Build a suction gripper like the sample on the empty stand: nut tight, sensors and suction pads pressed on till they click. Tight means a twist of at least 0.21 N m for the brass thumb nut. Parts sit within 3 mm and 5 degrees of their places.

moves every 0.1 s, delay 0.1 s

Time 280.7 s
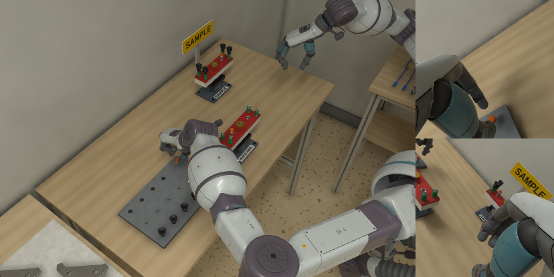C549 R574722539500600500402500519040t522527653i534588655m509589654e691715586 L467766463496600504580506441012t522465653i523419655m509446593e527706338

L501516501500501501500
L501517500
L500513500
L500507500
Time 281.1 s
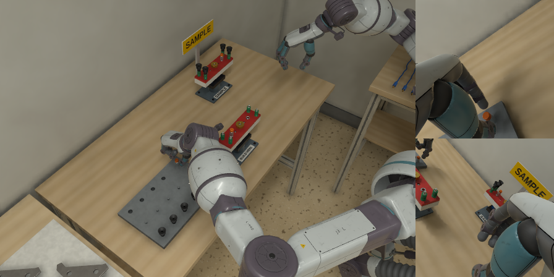C549 R574722539500600500402500519040t522527653i534588655m509589654e691715586 L467771464495600504580506440012t522465653i523419655m509446593e527707338

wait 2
L500500500
hold
Lt500496500i501505500
Lt500495500i501506500
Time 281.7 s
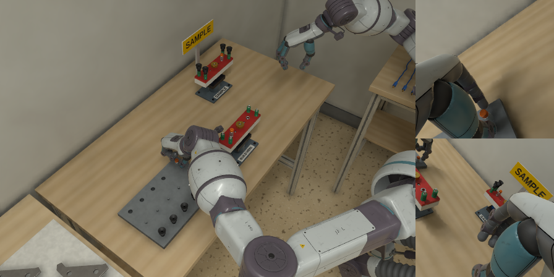C549 R574722539500600500402500519040t522527653i534588655m509589654e691715586 L467773464495600504580507440011t522464653i523420655m509446593e527707338

Lt500495500i501506500
Lt500495500i501506500
Lt500495500i501506500
Lt500495500i501506500
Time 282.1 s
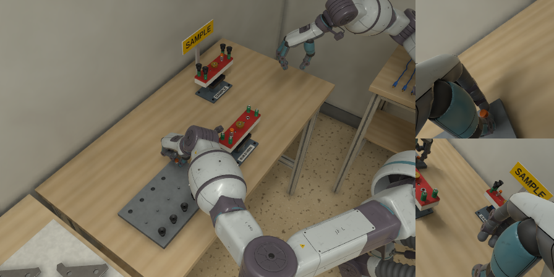C549 R574722539500600500402500519040t522527653i534588655m509589654e691715586 L467773464495600504580507440002t522458654i524427656m509446593e527707338

Lt500498499i500504499
Lt500494498i500507497m500500497
Lt501491497i502510496m500501496
Lt501490497i502509497m500500496
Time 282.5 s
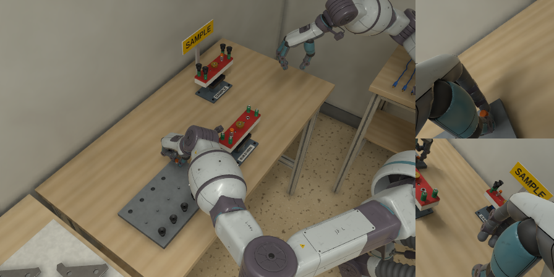C549 R574722539500600500402500519040t522527653i534588655m509589654e691715586 L467773464495600504580507440000t521458653i524429655m509446590e527707338

Lt501489497i502510497m500500496
Li501510497m500500496
Lm500500496
hold
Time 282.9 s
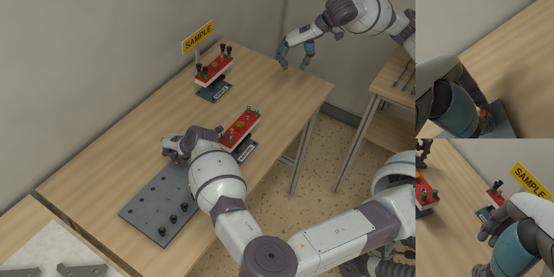C549 R574722539500600500402500519040t522527653i534588655m509589654e691715586 L467773464495600504580507440000t521457653i524429655m509446585e527707338

Lm500500496
L500496500
L500490500m500500496
L504483504
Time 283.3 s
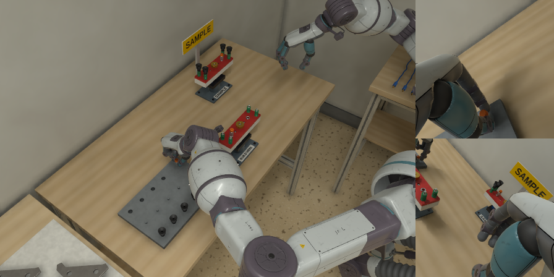C549 R573722539500600500402500519040t522527653i534588655m509589654e691715586 L467771464495600504580507440000t521458653i524429655m509446581e527707338

L509477510t502490497m500499498
L517474520
L525475529e493487520
L531476535
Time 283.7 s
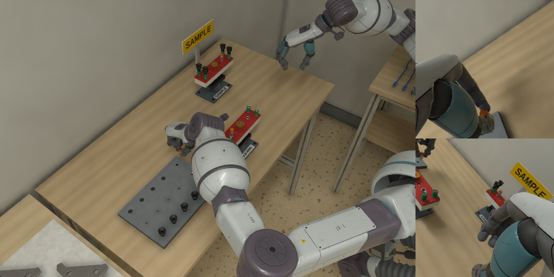C549 R574722539500600500402500519040t522527653i534588655m509589654e691715586 L474760472495600505580507440000t521457653i524429655m509445579e526702342

L532478537
L532476537
L535477535
L538477529e497480525
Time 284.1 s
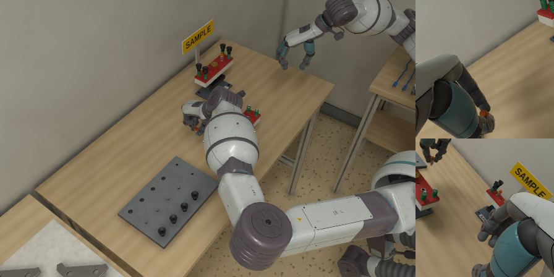C549 R574722539500600500402500519040t522527653i534588655m509589654e691715586 L488750487495600504580506440000t521457653i524429655m509445579e523692355

L541477521e499483519
L544477513e501485513
L547476507e503483509
L548477503e504483507
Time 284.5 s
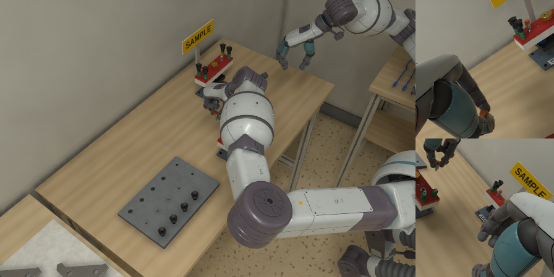C549 R574722539500600500402500519040t522527653i534588655m509589654e691715586 L507740494495600504580507440000t521457653i524429655m509445579e523685361

L549477502e504483508
L546485502e503486511
L542497502
L530510502499500499500
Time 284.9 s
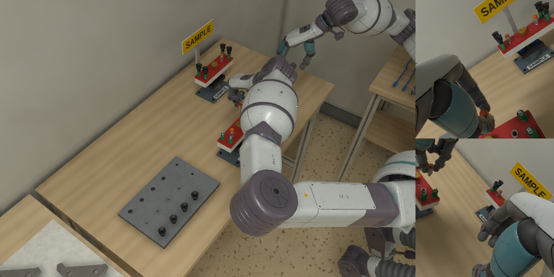C549 R574722539500600500402500519040t522527653i534588655m509589654e691715586 L527734495495600505580507440000t521457653i524429655m509445579e524679365

L514519501
L503518500
L499510500
hold
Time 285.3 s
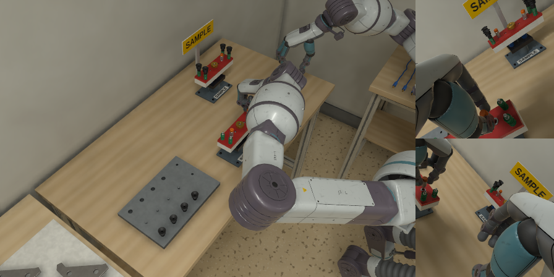C549 R573722539500600500402500519040t522527653i534588655m509589654e691715586 L530740495496600504580506440000t521457653i524429655m509445579e524680366

L500499500
hold
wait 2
L500501501
L500502501500500499500
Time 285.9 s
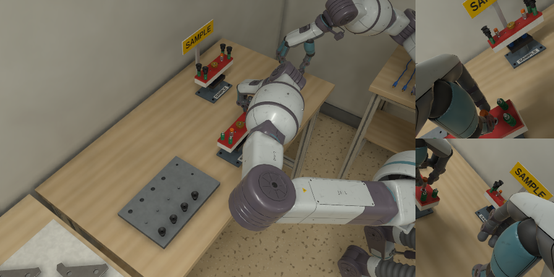C549 R574722539500600500402500519040t522527653i534588655m509589654e691715586 L530740495496600504580506440000t521457653i524429655m509445579e524680367

L500502501
L500502500
L500502500
L500502500
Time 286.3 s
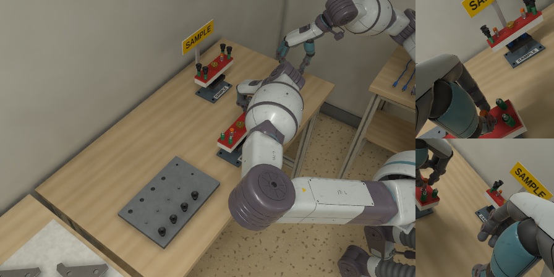C549 R574722539500600500402500519040t522527653i534588655m509589654e691715586 L530741496497600504580505440000t521457653i524429655m509445579e524680367

L500503500
L500503500
hold
hold
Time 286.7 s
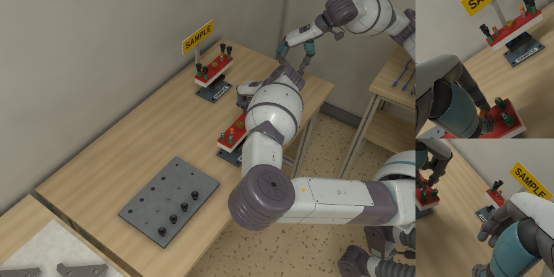C549 R574722539500600500402500519040t522527653i534588655m509589654e691715586 L530742496497600504580505440000t521457653i524429655m509445579e523680367

hold
L500501500501500501500
L500502500
L500504499
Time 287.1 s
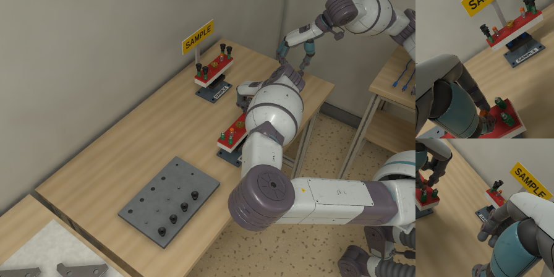C549 R574722539500600500402500519040t522527653i534588655m509589654e691715586 L530742496496600505580506440000t521457653i524429655m509445579e523680367

L500504499
L500503500
hold
hold
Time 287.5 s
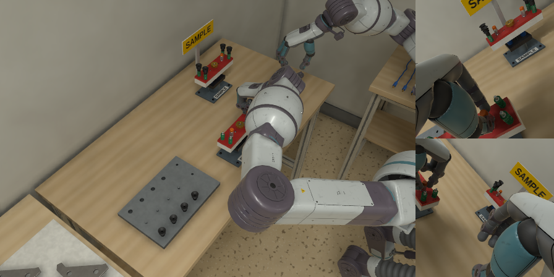C549 R574722539500600500402500519040t522527653i534588655m509589654e691715586 L530743496496600505580506440000t522457653i524429655m509445579e523681366

hold
Lt502494498i501506498
Lt500499500i500501500
Lt500501500i500499500
hold
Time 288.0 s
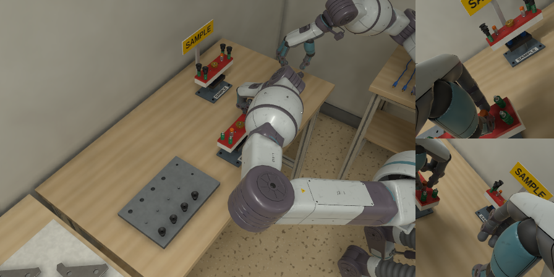C549 R574722539500600500402500519040t522527653i534588655m509589654e691715586 L530743496496600505580506440002t521459653i524427656m509445579e523681366

Lt500501500i500499500
Lt500501500i500499500
Lt500504500i499496500
Lt500507500i499491499m500502504
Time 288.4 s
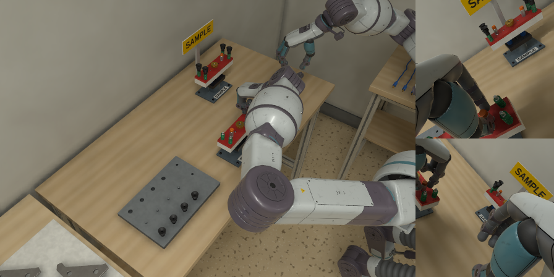C549 R574722539500600500402500519040t522527653i534588655m509589654e691715586 L530744496496600505580506440005t521460653i524426655m509445579e523681366

Li499493499m500501509
Lt500502500m500501509
Lm500500504
Lm500500503
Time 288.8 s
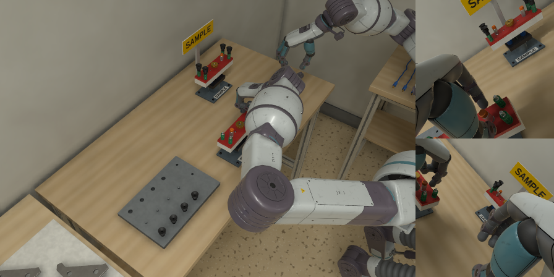C549 R574722539500600500402500519040t522527653i534588655m509589654e691715586 L530744496496600505580506440012t521465653i523418654m509447588e523681366

Lm500500503
Li500501500
Lm500499503
hold
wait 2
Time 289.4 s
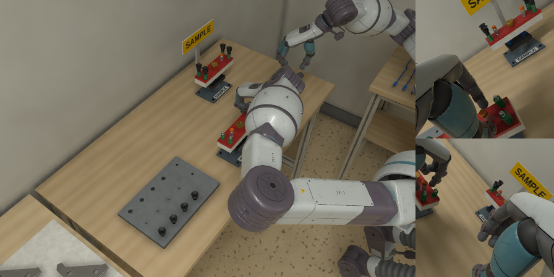C549 R574722539500600500402500519040t522527653i534588655m509589654e691715586 L530744496496600505580506440012t521465653i523419654m509446592e523681366

L500497500
L500489500
L500482500e502496499
L500479500e502496499
